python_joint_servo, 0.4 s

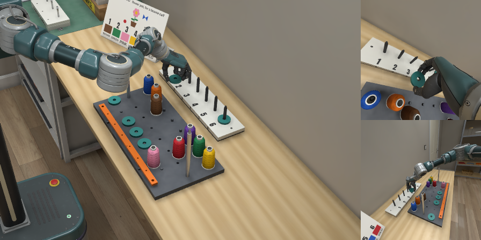R joints 80 52 -97 101 45 -63 74, 602 -205 937, -1 0 -100, 98 -19 -1, 42, tips 15 18 124, 24 76 126, 6 75 125, -10 42 56, -22 42 51. Torso joints 750. Base. Camera -129 -1621 2140, 35 66 -67, 89 -45 2
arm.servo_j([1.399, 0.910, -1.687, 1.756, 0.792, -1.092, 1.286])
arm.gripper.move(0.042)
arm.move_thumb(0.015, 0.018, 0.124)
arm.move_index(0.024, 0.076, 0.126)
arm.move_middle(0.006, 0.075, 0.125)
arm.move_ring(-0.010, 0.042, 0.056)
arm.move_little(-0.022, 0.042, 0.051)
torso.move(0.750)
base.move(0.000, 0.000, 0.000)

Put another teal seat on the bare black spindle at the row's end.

arm.servo_j([1.422, 0.648, -1.675, 1.513, 0.855, -1.068, 1.200])
arm.gripper.move(0.028)
arm.move_thumb(0.016, 0.027, 0.123)
arm.move_index(0.023, 0.072, 0.125)
arm.move_middle(0.006, 0.072, 0.124)
arm.move_ring(-0.011, 0.043, 0.055)
